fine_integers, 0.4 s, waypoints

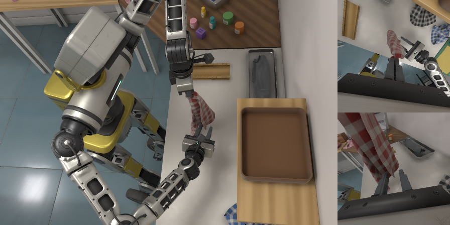R 380 59 140, -3 91 -41, 100 4 0, 29. L 329 85 357, 4 -3 -100, 41 -91 4, 2. Base. Camera 592 -376 1222, -30 38 -88, 92 34 -17
38041,5930,14001,-14804,-15360,-9568,2942,32934,8498,35735,30353,6488,497,185,0,0,0

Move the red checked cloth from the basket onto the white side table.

37999,6102,13955,-14827,-15366,-9576,2942,32932,8490,35743,30349,6505,499,222,0,3,-1
